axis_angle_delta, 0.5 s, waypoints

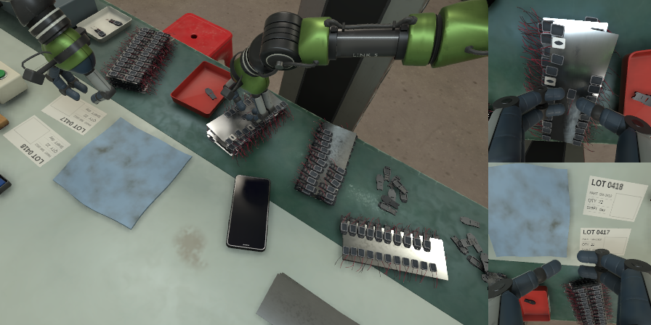R 400 -329 106, 0 0 -100, 18 -98 0, 21, tips 0 -20 130, 12 18 130, -12 18 130. L 172 -94 24, 2 8 -100, -14 -99 -8, 14, tips 0 17 129, 12 -15 132, -12 -13 130. Camera 637 151 621, -49 -25 -84, -56 82 9

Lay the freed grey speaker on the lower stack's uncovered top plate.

right position: 0.0 0.0 0.0; gripper: 2.1; thumb: 0.0 0.0 0.0; index: 0.0 0.0 0.0; middle: 0.0 -0.1 0.0
left position: 0.1 0.0 4.1; gripper: 1.4; thumb: 0.0 -0.1 0.0; index: 0.0 0.0 -0.1; middle: 0.0 -0.2 0.0
